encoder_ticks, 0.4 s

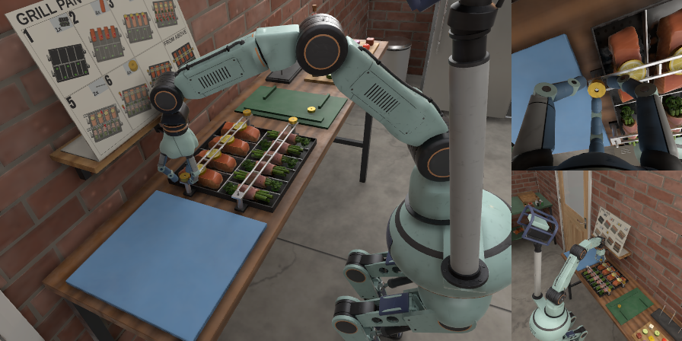R joints -17 29 70 -6 65 162, 572 164 69, 9 -2 -100, -80 -60 -7, 36, tips 0 -26 147, 23 13 147, -22 12 146. Torso joints 147. Base. Camera 48 810 692, 34 -71 -62, -93 -36 -10
1852,2383,2842,1975,2787,3894,36,0,-26,147,23,13,147,-22,12,146,147,0,0,2048

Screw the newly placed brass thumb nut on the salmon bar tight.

1854,2380,2845,1981,2785,3378,36,0,-26,146,23,13,147,-22,13,146,147,0,0,2048
